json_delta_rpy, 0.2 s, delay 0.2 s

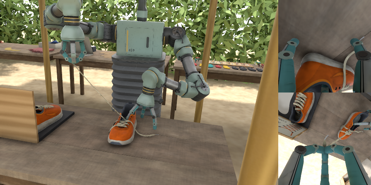R 564 -210 342, 0 0 -100, 13 99 0, 0, tips 0 -7 134, 6 4 135, -6 5 134. L 397 66 26, 10 -16 -98, 46 88 -9, 142, tips 0 82 146, 71 -41 147, -71 -39 147. Base. Camera 1448 172 535, -94 -11 -32, -13 99 5

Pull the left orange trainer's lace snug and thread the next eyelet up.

{"right": {"position": {"x": -0.5, "y": 0.0, "z": -1.2}, "rotation": {"roll": 0.0, "pitch": 0.0, "yaw": -0.3}}, "left": {"middle": {"middle_x": -1.1, "middle_y": -1.2, "middle_z": -0.6}}}
